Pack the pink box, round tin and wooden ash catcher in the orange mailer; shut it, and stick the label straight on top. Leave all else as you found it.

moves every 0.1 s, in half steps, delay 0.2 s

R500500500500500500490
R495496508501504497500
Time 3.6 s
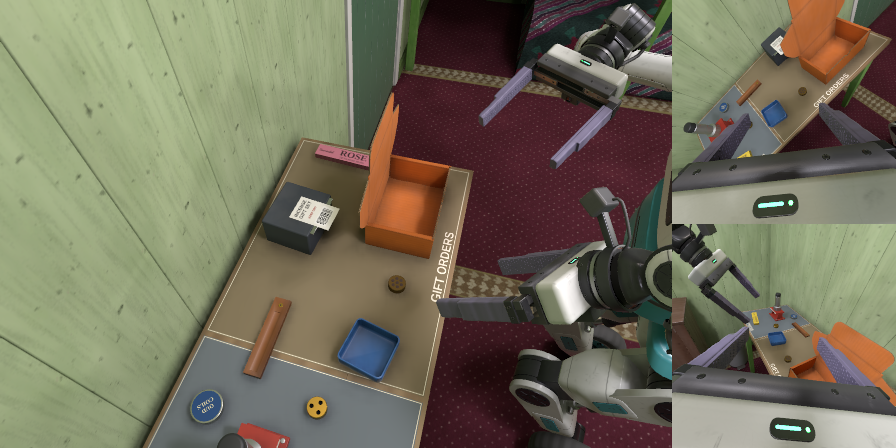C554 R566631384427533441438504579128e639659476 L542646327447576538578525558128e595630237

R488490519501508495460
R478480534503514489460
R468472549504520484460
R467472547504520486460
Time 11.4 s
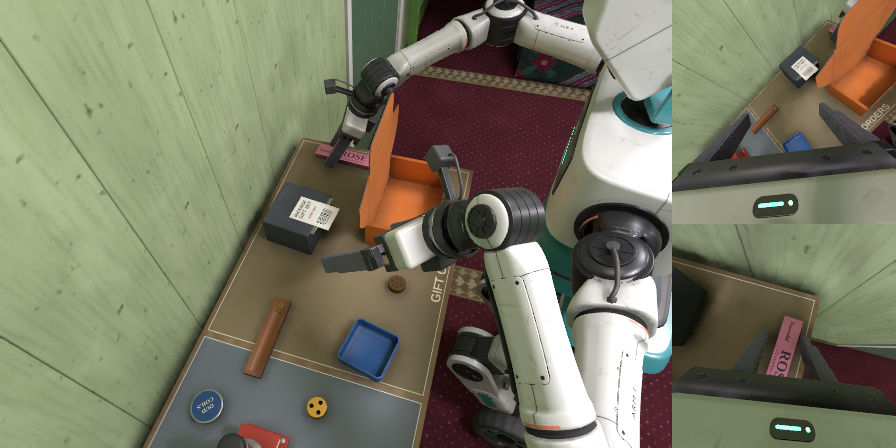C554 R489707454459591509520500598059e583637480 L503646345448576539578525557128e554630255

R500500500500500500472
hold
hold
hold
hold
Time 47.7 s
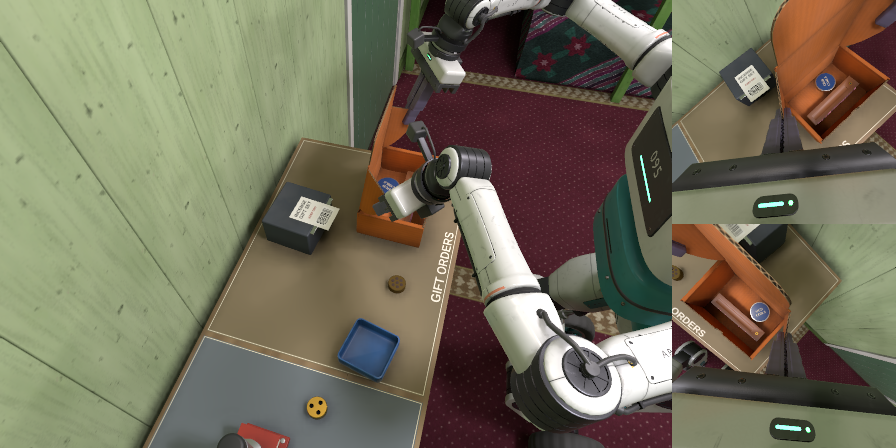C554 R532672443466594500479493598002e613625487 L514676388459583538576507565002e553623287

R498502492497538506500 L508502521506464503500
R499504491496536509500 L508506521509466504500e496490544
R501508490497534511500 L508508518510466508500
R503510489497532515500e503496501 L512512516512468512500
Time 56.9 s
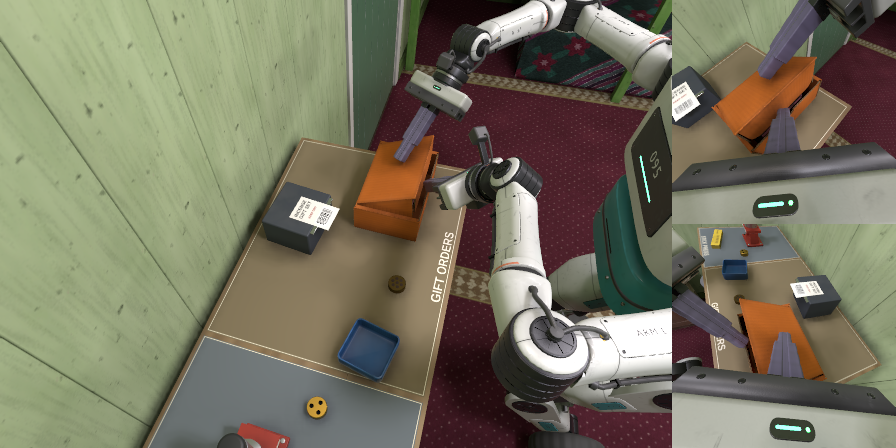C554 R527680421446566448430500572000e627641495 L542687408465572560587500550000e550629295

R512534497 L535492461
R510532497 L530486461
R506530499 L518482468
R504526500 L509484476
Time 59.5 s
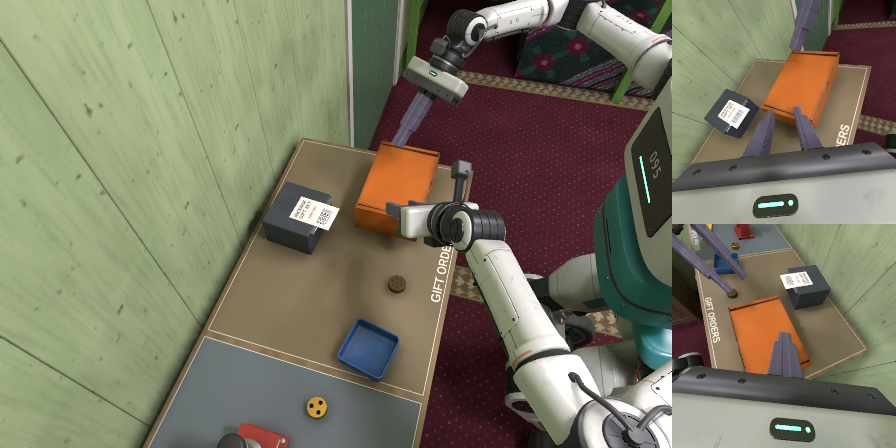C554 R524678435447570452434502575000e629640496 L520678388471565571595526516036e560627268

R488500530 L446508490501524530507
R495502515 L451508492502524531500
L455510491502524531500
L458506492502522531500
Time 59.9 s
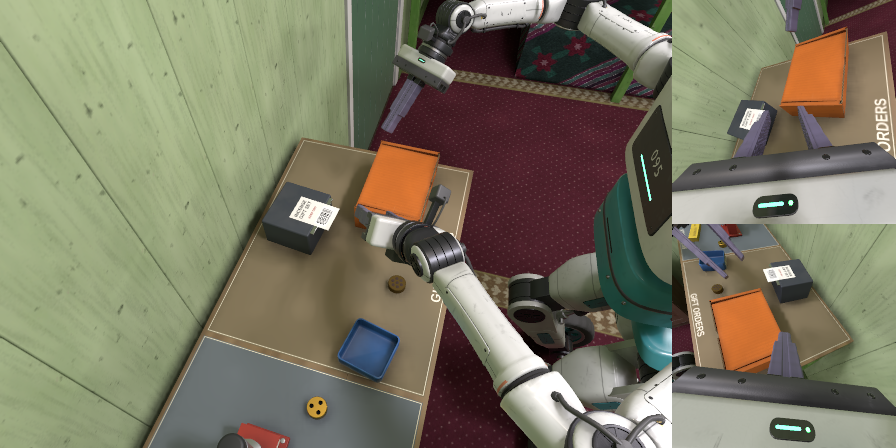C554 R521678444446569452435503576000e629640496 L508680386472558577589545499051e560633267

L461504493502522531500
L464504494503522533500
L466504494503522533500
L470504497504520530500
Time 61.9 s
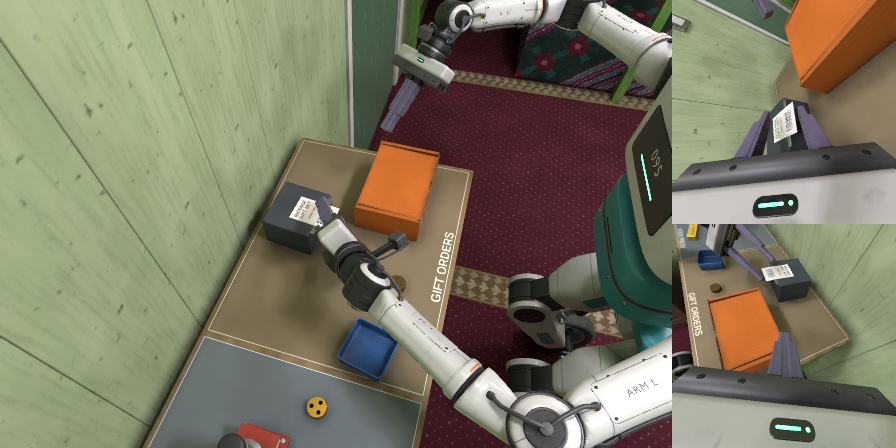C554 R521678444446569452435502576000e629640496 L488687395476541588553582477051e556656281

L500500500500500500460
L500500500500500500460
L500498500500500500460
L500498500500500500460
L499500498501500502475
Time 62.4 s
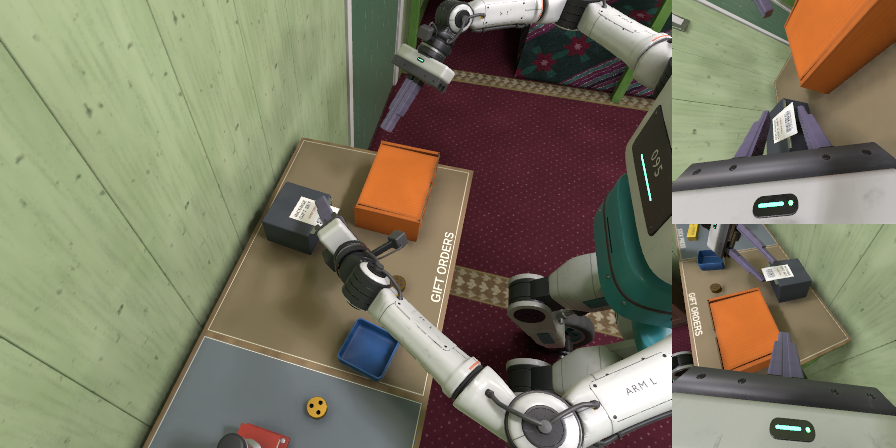C554 R521678444446569452435502576000e629640496 L488687395476541588553582477035e556656281

hold
L500500500
hold
hold
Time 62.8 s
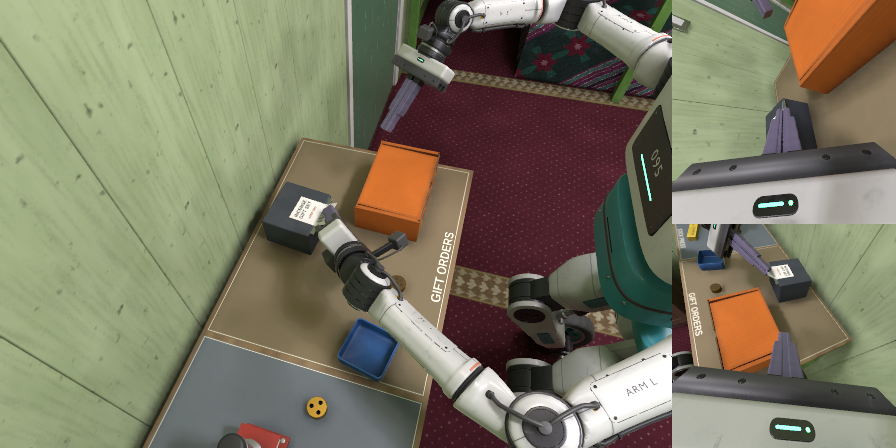C554 R521678444446569452435502576000e629640496 L488687395476540589552582477000e556656281

hold
R501494502501502497500 L500484500
R503490501 L503466498
R503488501501502497500 L510448497
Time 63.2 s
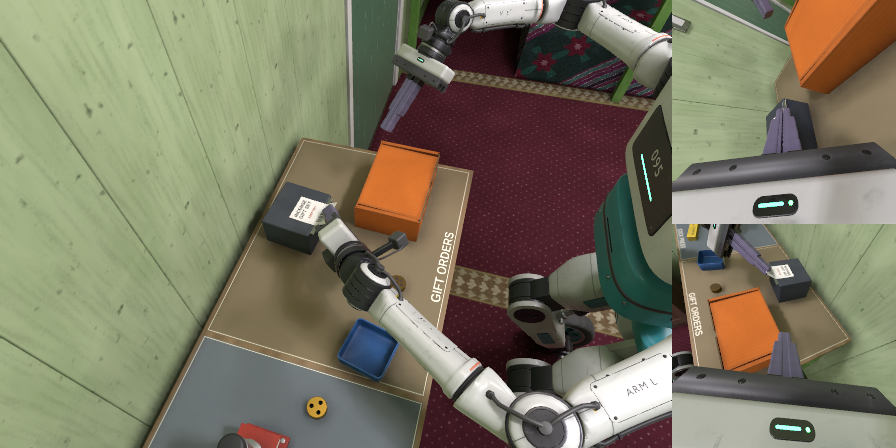C554 R521678444446570452435503576000e629640496 L488686395476540588552582477000e556655281

R504488502500502496500 L512434497
R501490502 L518432503498500501500
L531442509499500503500
L552458525499498505500e502446480
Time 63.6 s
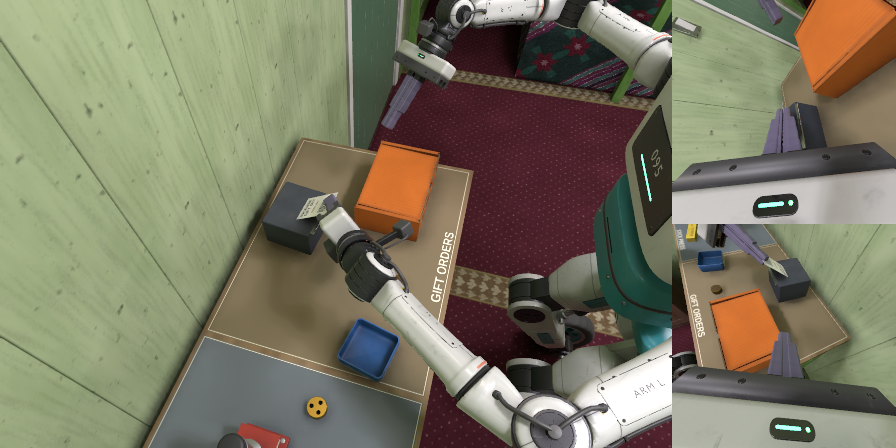C554 R521675445448571453437504577000e628638496 L490674394476540588552582477000e555648278

L573476541500496507500e501436486
L581490547500498507500e501440495
Re503492501 L581498547501500506500e497444511
L585504550501502502500e494470517
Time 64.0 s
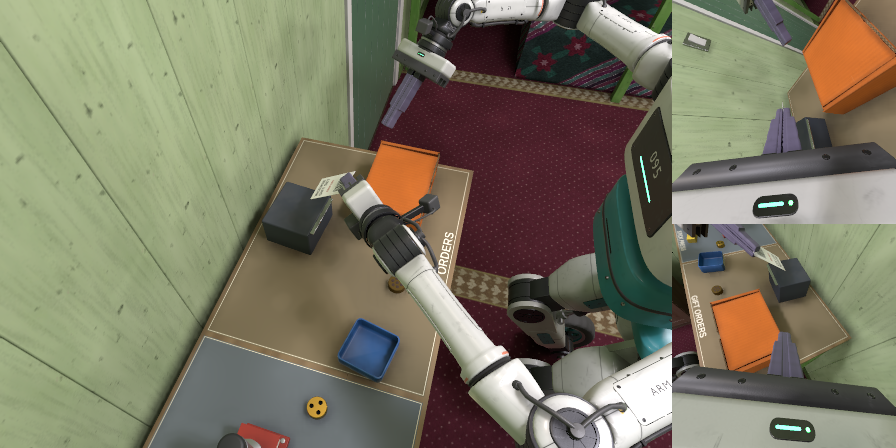C554 R521675445448571453437504577000e628639495 L503666401472540588548584477000e556635275

L592504553502504496500e492506521
L588514550502498492500e487546526
L578518545499492491500
L555510535500490493500
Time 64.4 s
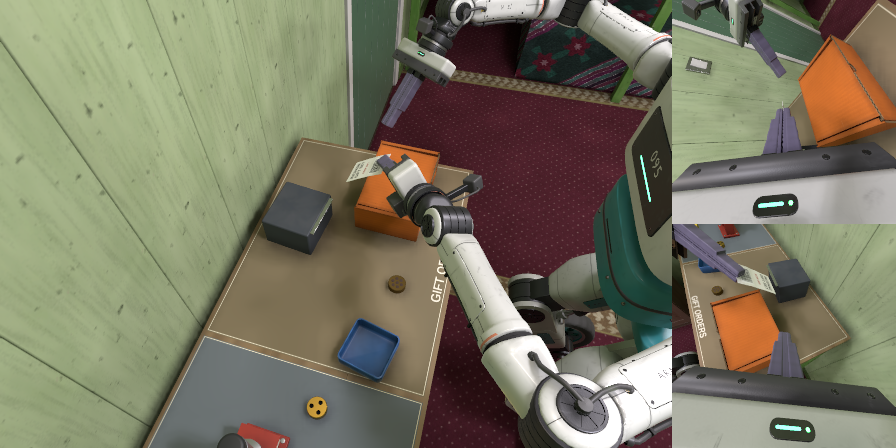C554 R521675445448571453437504577000e628638496 L524668413473539588549584477000e554636280

L534510522500492493500
L516506511
L506502503
L502500499500498500500
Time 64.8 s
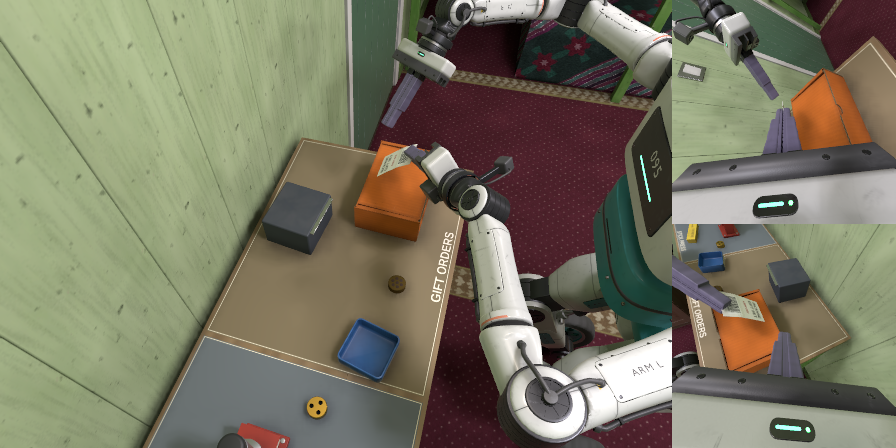C554 R521675445448571453437504577000e628638496 L532670418470540586554582480000e552644285

L499500498
hold
hold
L499512498
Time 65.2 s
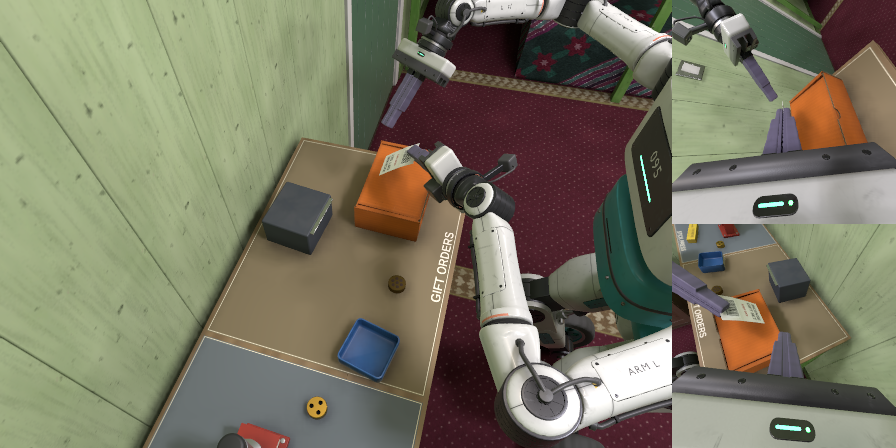C554 R521675445448571453437504577000e628638496 L533670418469540586554582481000e552644285

L497526499
L497536499
L497536499
L502534499
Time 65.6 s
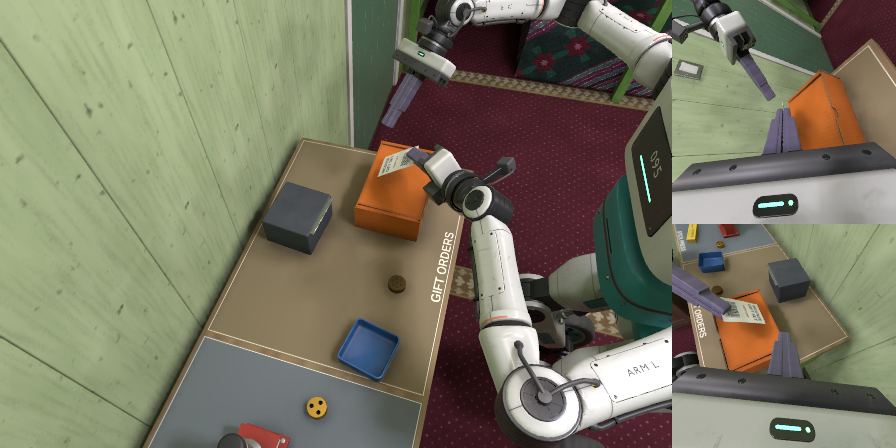C554 R521675445448571453437504577000e628638496 L532673418469540586554582481000e553648285

L507528496
R499506487501502502500 L511526496
R498510469500504504500 L511526496
R497516451499504505500 L510526497
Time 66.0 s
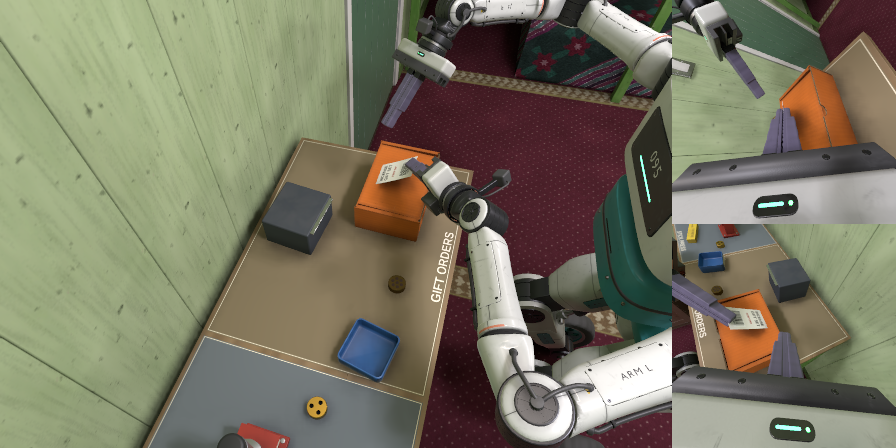C554 R521675444447571453437504577000e628638496 L533680418469540586554582481000e554653284

R495520440498506508500 L508522498
R494522434498506508500 L506514499
R495522433498506508500 L502506499
R495524440498504508500
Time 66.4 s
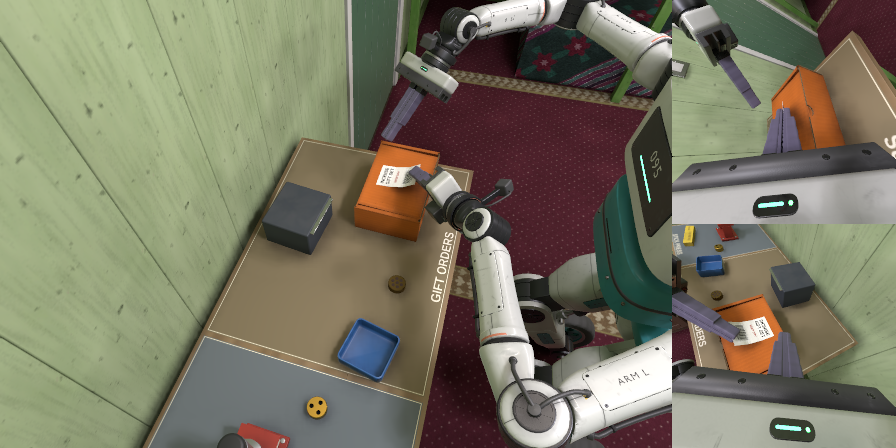C554 R520679433442568455440502580000e627640495 L535685417469540586554582481000e555657284

R494526450497504506500
R493526465
R495526480
R497524490
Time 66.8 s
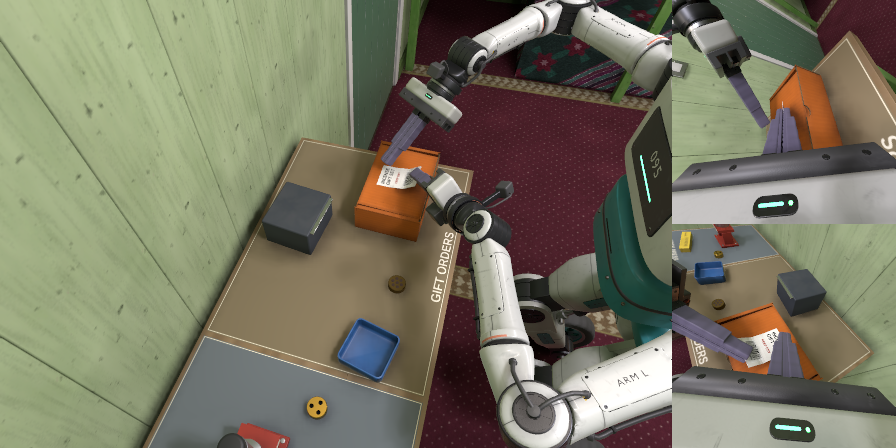C554 R519685421437564456443500582000e623642493 L535686417469540586554582481000e555657284

R498520497
R500514500
hold
hold
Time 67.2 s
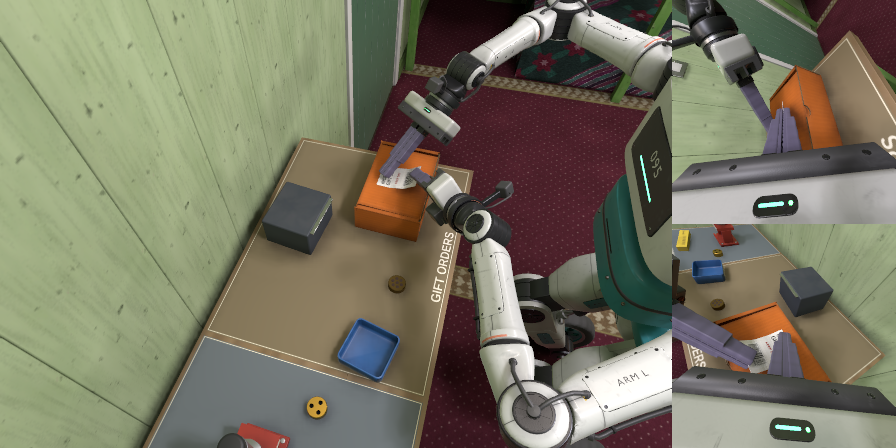C554 R518688419437563455442500582000e622644492 L535686417469540586554582481000e555657284

L500500500500500500513
hold
hold
hold
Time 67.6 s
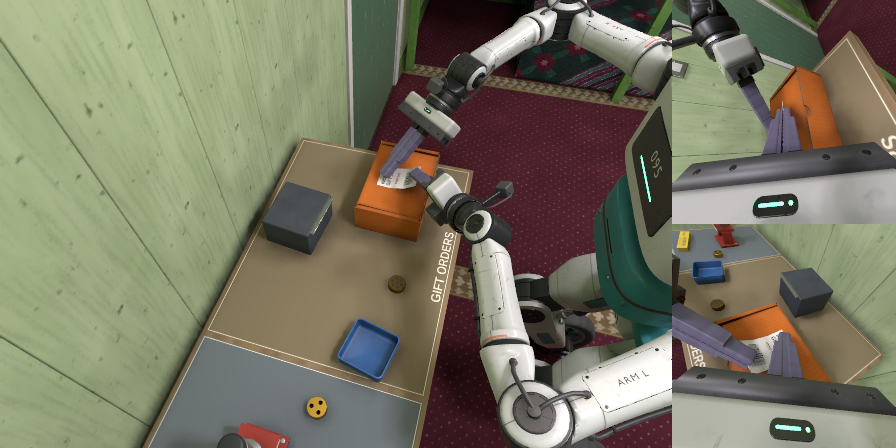C554 R518688419437563455442500582000e622644493 L535686417469540586554582481001e555657284

L503500498
L515498494
L527496491e502498492
L534494487e503498489
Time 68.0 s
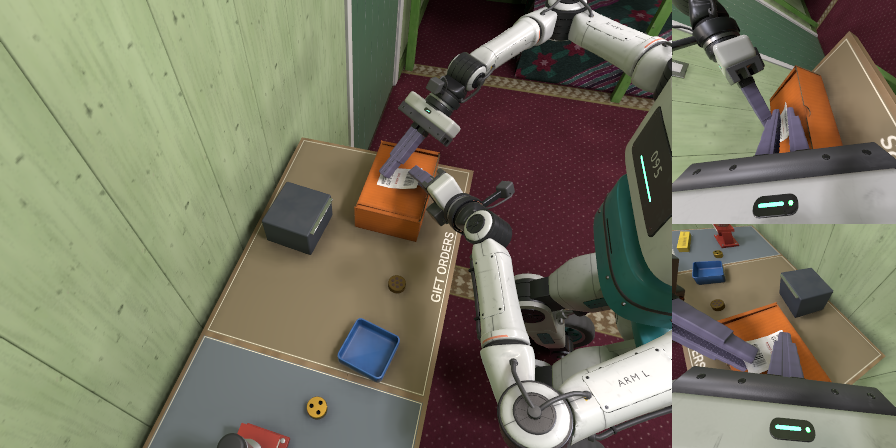C554 R518688419437563455442500582000e622644493 L536685417469540586554582481013e556658283

R504506502 L532484479500500500503e505496481
R505494501 L517466462
R511482498 L502446448500500500527
R525478492e514482508 L491434438
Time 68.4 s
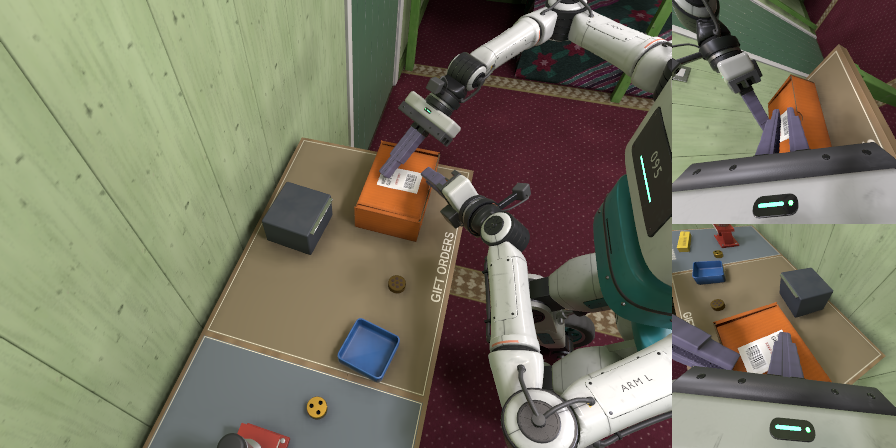C554 R519688419437564455442500582000e622644493 L543683413469540586554582481013e557656278

R535490489 L489434442500502500527
R527506491 L489452458
R515522494 L492472475
R507526496 L496488489
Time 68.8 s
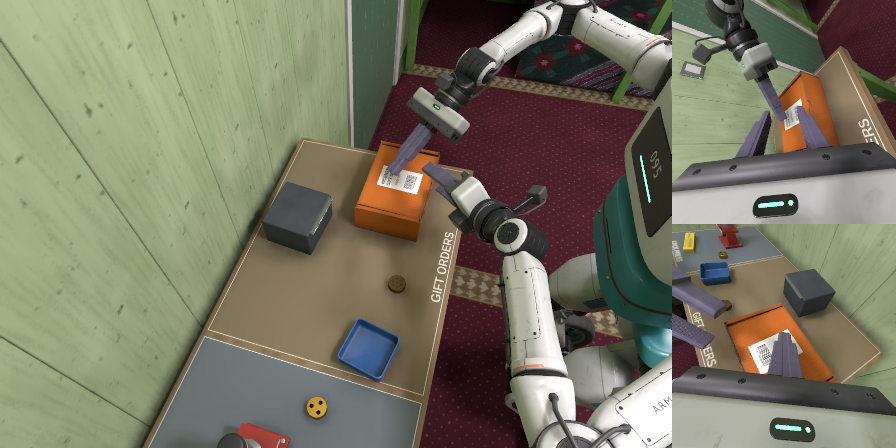C554 R524685417437564456443500582000e625642494 L541669400469540586554582481049e561644266

R504520500
R503512501
R503506501
R503492501
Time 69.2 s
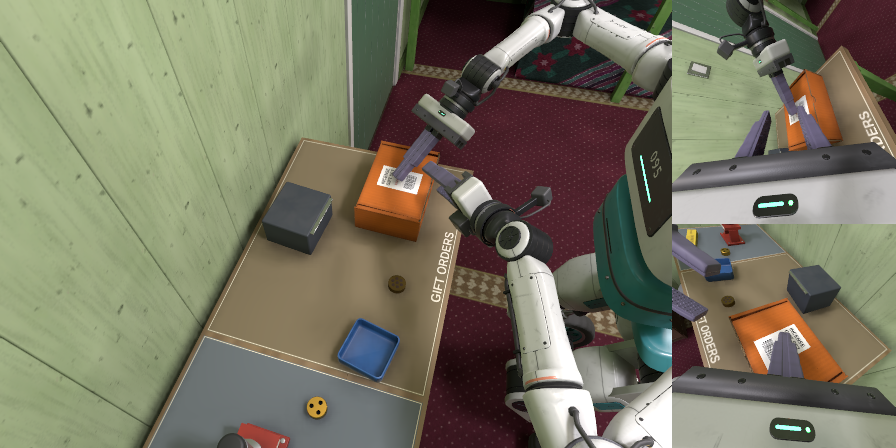C554 R526688417437563455442500582000e626643494 L541667398470540586554582481049e561643264

R511480498
R527478491
R534490487
R526508489
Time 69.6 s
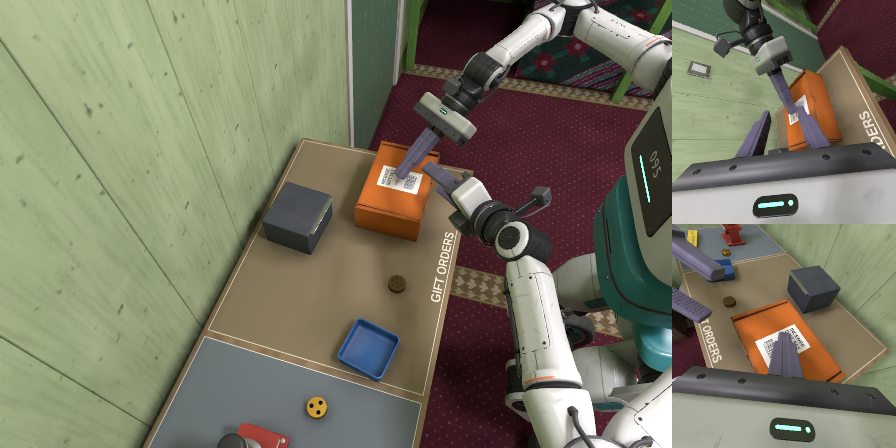C554 R529685416437564456443500582000e627642495 L541667398470540586554582481049e561643264

R515520494
R508526498
R502522499
R500512500
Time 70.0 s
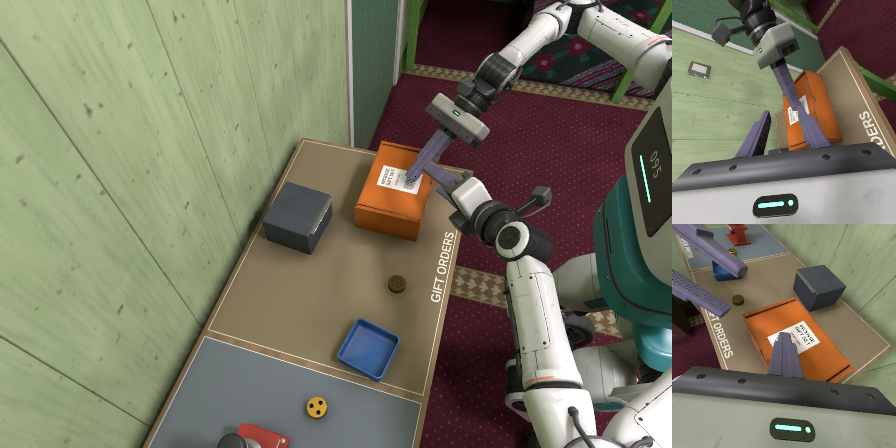C554 R533688414437564456443500582000e629643496 L541667398470540586554582481049e561643264

hold
hold
R503494501
R504474502501500497518
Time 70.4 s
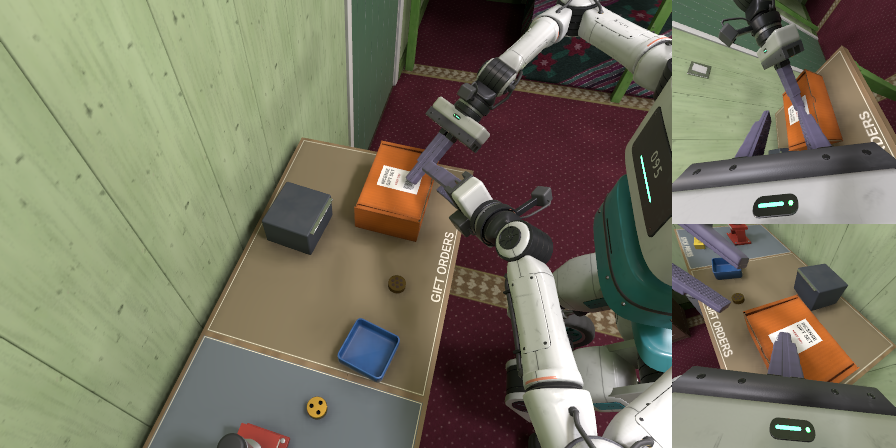C554 R532688414437563455442500582000e630644496 L541667398470540586554582481049e561643265

R512438509e513466506
R525416518502500499540e525460511
R535410524500500500540e538466510
R538418524500500500528
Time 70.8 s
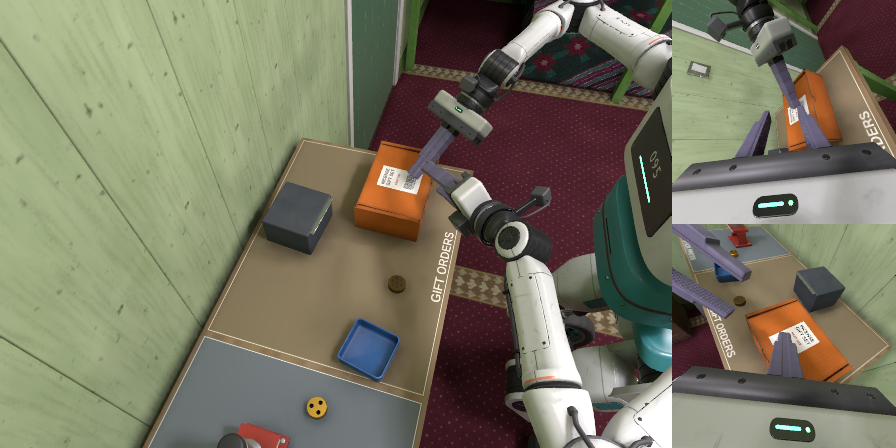C554 R535680416437564456443500582012e633638497 L540667398470540586554582481049e561643265

R528438520
R519462512
R508482505
R501494502
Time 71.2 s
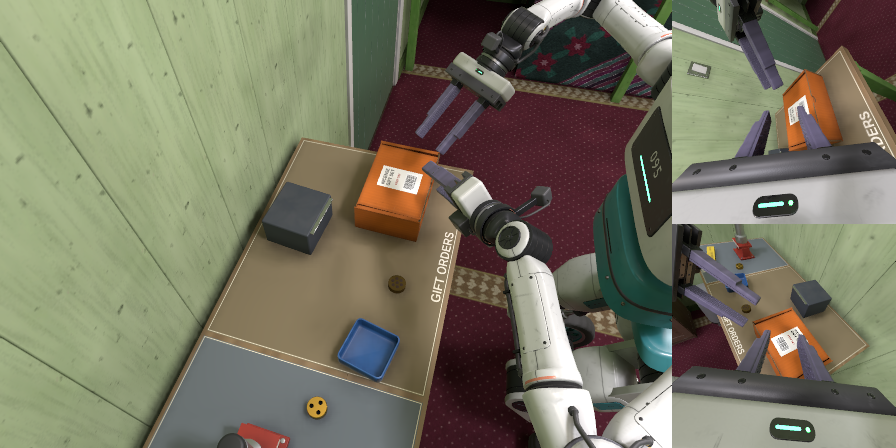C554 R541664420437564456443500582051e640634499 L541667398470540586554582481049e561643264

hold
hold
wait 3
R498500501
hold
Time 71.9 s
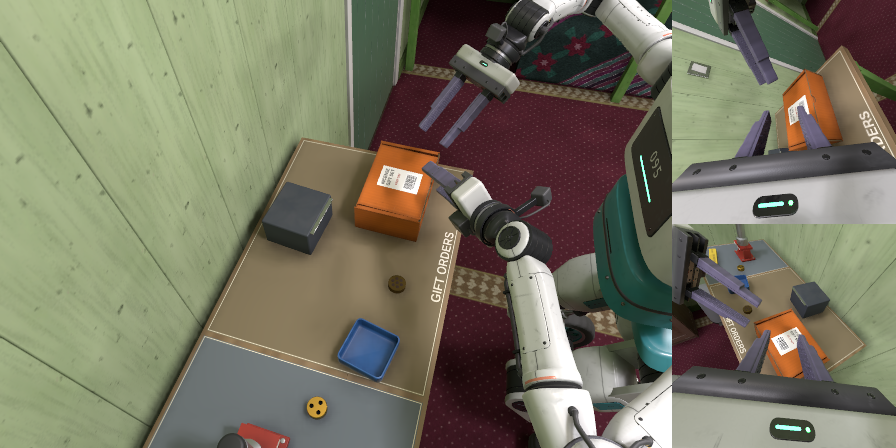C554 R542663421437564456443500582051e640634499 L541667398470540586554582481049e561643264

hold
hold
hold
hold
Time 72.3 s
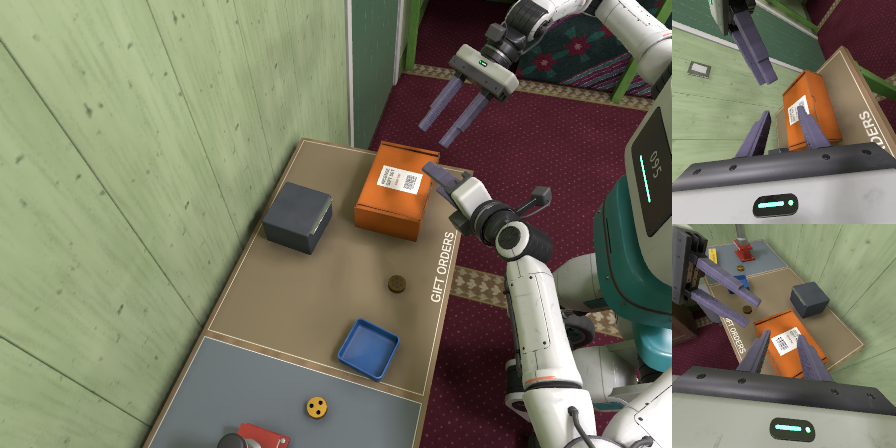C554 R542663421437564456443500582051e640634499 L541667398470540586554582481049e561643265

hold
hold
hold
hold
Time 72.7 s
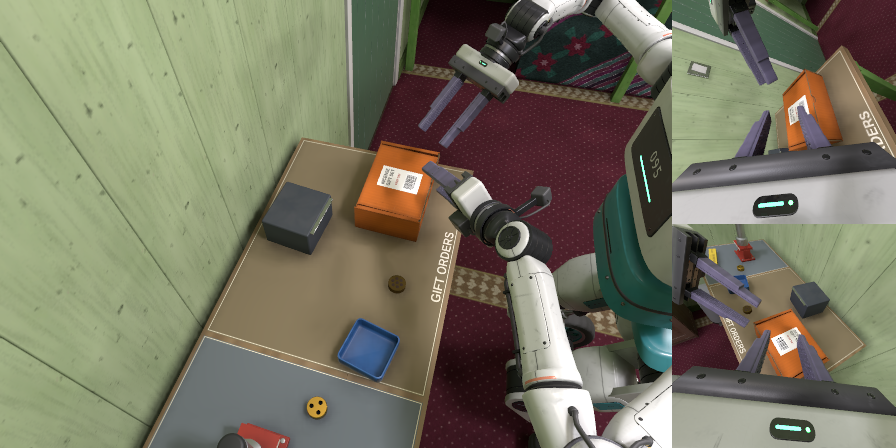C554 R542663421437564456443500582051e640634499 L541667398470540586554582481049e561643265

hold
hold
hold
hold
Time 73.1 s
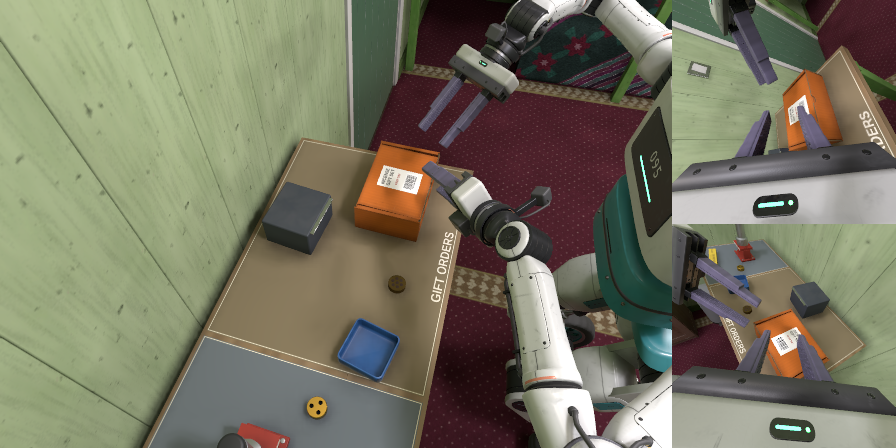C554 R542663421437564456443500582051e640634499 L541667398470540586554582481049e561643265

done
